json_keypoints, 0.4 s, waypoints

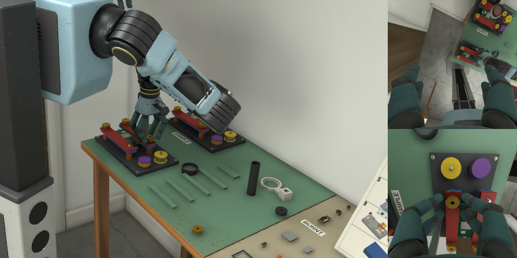R 352 -90 70, 1 0 -100, -94 35 -1, 33, tips 18 -25 131, 19 24 131, -19 23 131, -19 -24 131. L 397 107 438, 0 0 -100, 0 -100 0, 112, tips 19 66 131, 19 -66 131, -19 -66 131, -19 66 131. Base. Camera -737 -825 759, 79 42 -45, 50 -86 8
{"right": {"points": [351.1, -90.0, 189.6, 376.5, -99.7, 69.8, 327.0, -81.1, 69.4], "thumb": [18.0, -24.6, 131.1], "index": [18.6, 24.4, 131.3], "middle": [-18.6, 23.5, 131.2], "ring": [-18.6, -23.8, 131.2]}, "left": {"points": [397.6, 107.5, 558.3, 397.4, 41.6, 438.3, 397.3, 173.3, 438.3], "thumb": [18.6, 66.1, 131.0], "index": [18.6, -66.1, 131.1], "middle": [-18.6, -66.1, 131.1], "ring": [-18.6, 66.1, 131.0]}, "base": [0.0, 0.0, 0.000]}

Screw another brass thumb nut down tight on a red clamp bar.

{"right": {"points": [342.2, -92.8, 189.4, 362.9, -75.7, 69.5, 322.7, -109.5, 69.3], "thumb": [18.1, -24.5, 131.2], "index": [18.6, 24.1, 131.4], "middle": [-18.6, 23.9, 131.3], "ring": [-18.6, -23.3, 130.9]}, "left": {"points": [397.7, 107.5, 558.2, 397.6, 41.6, 438.2, 397.4, 173.3, 438.2]}}
